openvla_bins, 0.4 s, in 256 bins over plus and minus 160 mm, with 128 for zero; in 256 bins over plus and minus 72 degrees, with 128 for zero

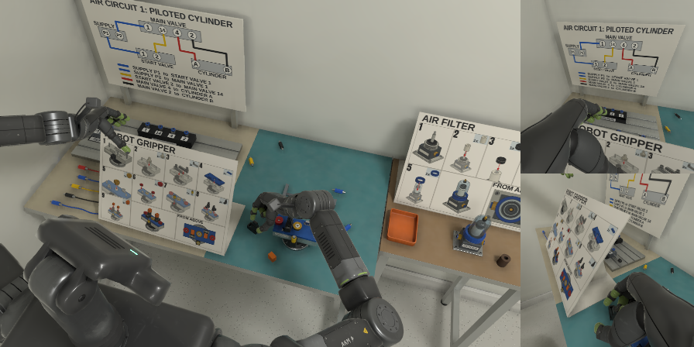R -9 136 1214, -45 70 55, -38 -71 59, 18, tips 15 24 124, 15 70 126, 6 43 74, -9 40 66, -21 39 60. L -358 -105 1168, 57 41 71, 23 75 -62, 96, tips 15 12 123, 21 -106 124, 4 -106 125, -13 -107 122, -28 -104 102. Base. Camera 1159, 0 -64 -77

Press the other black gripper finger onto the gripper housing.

134 120 186 137 117 94 46 128 128 128 128 128 128 128 128 128 128 128 128 128 128 128 128 128 128 128 128 128 255 128 128 128 128 128 128 128 128 128 128 128 128 128 128 128 128 128 128
